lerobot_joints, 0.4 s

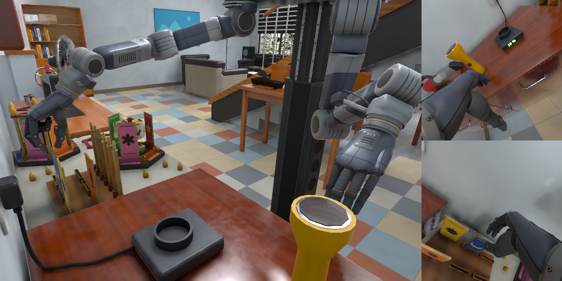R joints 16 75 -81 31 60 -43 22, 764 -197 921, 7 0 -100, 100 0 7, 17, tips 15 31 125, 24 63 125, 6 64 126, -10 40 66, -21 39 59. L joints 28 1 22 117 27 -92 -43, 350 379 894, 0 0 -100, -100 0 0, 96, tips 15 12 123, 21 -106 124, 4 -106 125, -13 -107 122, -28 -104 102. Torso joints 621. Base. Camera 829 547 1181, -59 -72 -37, -78 63 1
{"right_j1.pos": 15.9, "right_j2.pos": 74.7, "right_j3.pos": -80.7, "right_j4.pos": 31.1, "right_j5.pos": 59.6, "right_j6.pos": -42.6, "right_j7.pos": 22.4, "right_grip.pos": 18, "right_thumb_x.pos": 14.9, "right_thumb_y.pos": 30.9, "right_thumb_z.pos": 124.8, "right_index_x.pos": 24.1, "right_index_y.pos": 62.8, "right_index_z.pos": 125.3, "right_middle_x.pos": 5.9, "right_middle_y.pos": 63.5, "right_middle_z.pos": 125.6, "right_ring_x.pos": -9.7, "right_ring_y.pos": 40.4, "right_ring_z.pos": 66.2, "right_little_x.pos": -20.9, "right_little_y.pos": 38.8, "right_little_z.pos": 59.3, "left_j1.pos": 28.3, "left_j2.pos": 1.2, "left_j3.pos": 22.0, "left_j4.pos": 117.2, "left_j5.pos": 27.1, "left_j6.pos": -92.4, "left_j7.pos": -42.8, "left_grip.pos": 100, "left_thumb_x.pos": 15.1, "left_thumb_y.pos": 12.0, "left_thumb_z.pos": 123.1, "left_index_x.pos": 21.1, "left_index_y.pos": -105.7, "left_index_z.pos": 124.2, "left_middle_x.pos": 4.0, "left_middle_y.pos": -106.2, "left_middle_z.pos": 125.3, "left_ring_x.pos": -12.5, "left_ring_y.pos": -106.9, "left_ring_z.pos": 121.5, "left_little_x.pos": -28.1, "left_little_y.pos": -104.4, "left_little_z.pos": 102.2, "t1.pos": 621.3, "forward.pos": 0.0, "left.pos": 0.0, "turn_left.pos": 0.0}

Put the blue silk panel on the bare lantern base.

{"right_j1.pos": 15.3, "right_j2.pos": 72.7, "right_j3.pos": -80.9, "right_j4.pos": 29.8, "right_j5.pos": 58.0, "right_j6.pos": -40.1, "right_j7.pos": 23.6, "right_grip.pos": 0, "right_thumb_x.pos": 14.9, "right_thumb_y.pos": 41.4, "right_thumb_z.pos": 124.9, "right_index_x.pos": 24.2, "right_index_y.pos": 54.3, "right_index_z.pos": 125.4, "right_middle_x.pos": 5.9, "right_middle_y.pos": 53.2, "right_middle_z.pos": 125.8, "right_ring_x.pos": -9.8, "right_ring_y.pos": 40.4, "right_ring_z.pos": 65.5, "right_little_x.pos": -20.6, "right_little_y.pos": 38.7, "right_little_z.pos": 59.2, "left_j1.pos": 28.3, "left_j2.pos": 1.2, "left_j3.pos": 22.0, "left_j4.pos": 117.3, "left_j5.pos": 27.2, "left_j6.pos": -92.4, "left_j7.pos": -42.8, "left_grip.pos": 100, "left_thumb_x.pos": 15.1, "left_thumb_y.pos": 12.0, "left_thumb_z.pos": 123.1, "left_index_x.pos": 21.1, "left_index_y.pos": -105.7, "left_index_z.pos": 124.2, "left_middle_x.pos": 4.0, "left_middle_y.pos": -106.2, "left_middle_z.pos": 125.3, "left_ring_x.pos": -12.5, "left_ring_y.pos": -106.9, "left_ring_z.pos": 121.5, "left_little_x.pos": -28.1, "left_little_y.pos": -104.4, "left_little_z.pos": 102.2, "t1.pos": 621.3, "forward.pos": 0.0, "left.pos": -0.2, "turn_left.pos": 0.0}
